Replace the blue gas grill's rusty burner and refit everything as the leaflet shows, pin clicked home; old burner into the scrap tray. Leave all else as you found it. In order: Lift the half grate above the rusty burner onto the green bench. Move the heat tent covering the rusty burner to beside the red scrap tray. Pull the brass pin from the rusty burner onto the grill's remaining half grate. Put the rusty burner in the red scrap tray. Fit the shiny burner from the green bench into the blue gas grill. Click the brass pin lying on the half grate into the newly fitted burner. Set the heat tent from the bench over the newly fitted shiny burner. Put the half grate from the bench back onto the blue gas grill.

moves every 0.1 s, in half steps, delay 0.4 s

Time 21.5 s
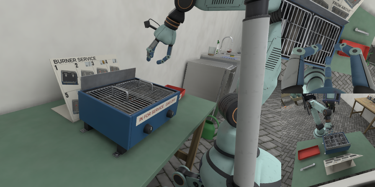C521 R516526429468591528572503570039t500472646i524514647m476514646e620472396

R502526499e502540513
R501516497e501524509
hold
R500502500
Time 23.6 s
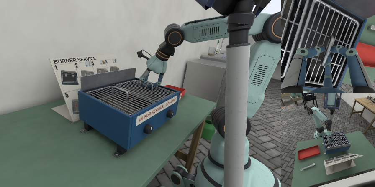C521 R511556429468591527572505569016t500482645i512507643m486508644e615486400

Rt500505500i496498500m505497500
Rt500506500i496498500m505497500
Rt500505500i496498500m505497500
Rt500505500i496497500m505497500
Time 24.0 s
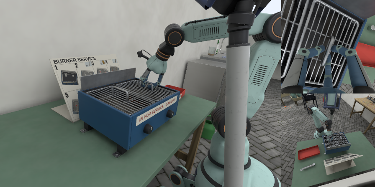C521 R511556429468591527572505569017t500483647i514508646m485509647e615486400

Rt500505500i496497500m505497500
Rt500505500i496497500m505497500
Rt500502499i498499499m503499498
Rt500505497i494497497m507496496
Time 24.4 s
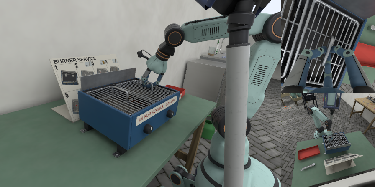C521 R511556429468591527572505569005t500490647i509506647m490505647e615486400

Rt500506497m507496496
Ri494496497
Rt500505498
R500498500
R500484500
R500466500i494497497
R502446499t500509495i489494493m511493493
R505430497t500519488i478486483m523487482
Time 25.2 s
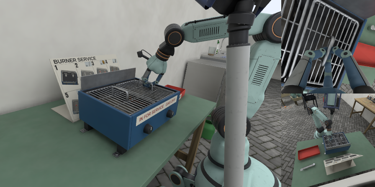C521 R511556429468591527572505569000t500493647i507504647m494504647e615486400

R504422495t500528480i468480470m533481469
R497424495500498500500t500530479i466479467m535480466
R469440504499496498500t500529479
R441452515499496498500
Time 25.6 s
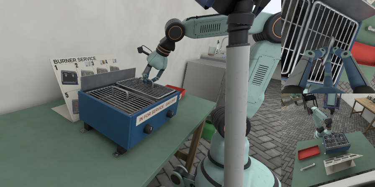C521 R511548428468591526572505569000t500493647i506505647m494503647e617487401

R416462522499496498500
R405466519499494498500
R402472514499492498500
R398474509498492501500
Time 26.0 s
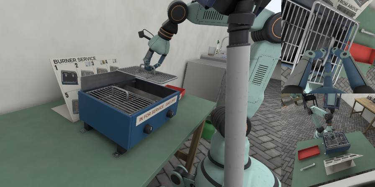C521 R507533428468591525570505571000t500495646i504503646m494503646e610486402

R399476499498492501500
R398476490500492500500
R400478479500492500500
R403480465498490501500
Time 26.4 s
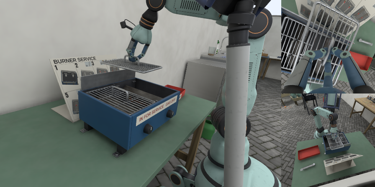C521 R489527432469592523567505574000t500495646i504503646m494503647e592485404

R412482450498490501500
R418484437498490501500
R431490423498492501500
R443494413499492503500
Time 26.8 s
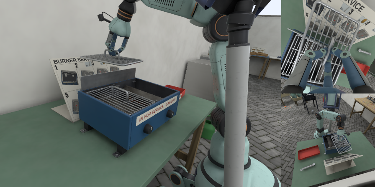C521 R466523430469593520563505578000t500495646i504503646m494503647e567491406

R456498407501492502500
R467506402500492500500
R475516399498494501500
R485522400499496503500
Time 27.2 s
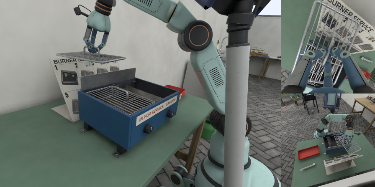C521 R447520414468593516556505582000t500495646i504503646m494503647e542504400

R490528401501496502500
R492538405501496502500
R494550411
R497560418501498504500
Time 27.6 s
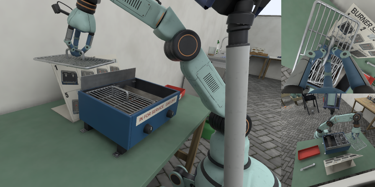C521 R440522395467593514552505585000t500495646i504503646m494503647e535509392

R496572428
R492582441502500503500
R490588456
R489594469501500502500
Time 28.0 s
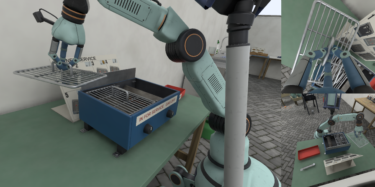C521 R438533372466593515551505586000t500495646i504503646m494503647e537507384

R490596481
R490598488501500502500
R489594495
R492588498499500503500
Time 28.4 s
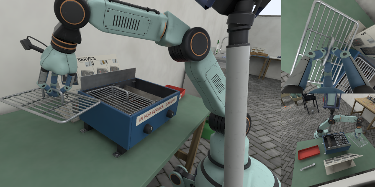C521 R436553360464592517551504586000t500495646i504503646m494503647e537507382

R497572502
R501546502
R502520499500500500500
R502504499
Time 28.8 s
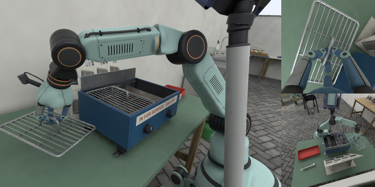C521 R433572357464591518551504586000t500495646i504503646m494503647e535509381

hold
hold
hold
hold
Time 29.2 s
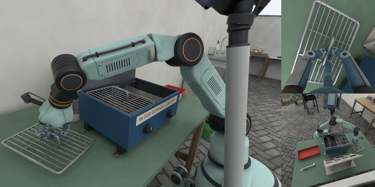C521 R432585358463591518551504586000t500495646i504503646m494503647e533511381

hold
hold
R500512500
R499528498500502500500
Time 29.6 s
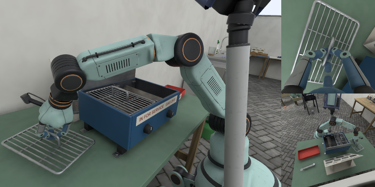C521 R432585358463591518551504586000t500495646i504503646m494503647e533511381

R499530498
R500524500
R501520502
R500520500t500527480i469481469m535481467
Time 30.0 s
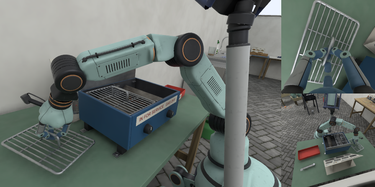C521 R432587358463591518552504586000t500495646i504503646m494503647e532512381

Rt500518487i478486480m525486478
Rt500499496i498498494m505498493
Rt500485500i513507500m489507499
Rt500485501i515508502m487509501
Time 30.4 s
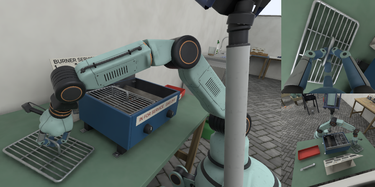C521 R432592357463591518552504585000t500495646i504503646m494503647e531513381

Ri513507503
hold
hold
hold
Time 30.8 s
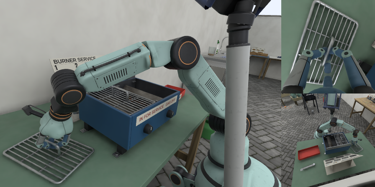C521 R432594357463591518552504585007t500487645i509506644m490505644e531514381

hold
hold
hold
R500502500
hold
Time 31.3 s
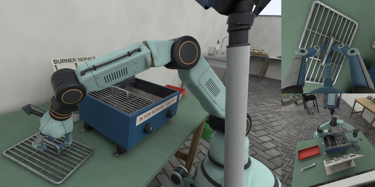C521 R432594357463591518552504585028t500478647i519511647m481511647e531514381

R500502500
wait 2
R504482499t500495500i504502500m496503500
R509462499t500494500i505503500m495503500
R515436497500498500500t500483500i515508500m486508500
R518418498502494496500t500474500i523513500m477513500
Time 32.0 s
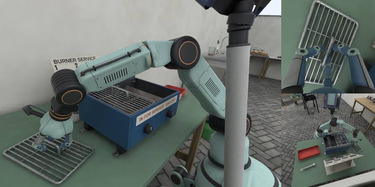C521 R432594357463591518552504585028t500478647i519511647m481511647e531514381

R525402505504484492500t500471500i526515500m474515500
R527402516507474486500
R530406528511460481500i510506499
R533418536512450478500
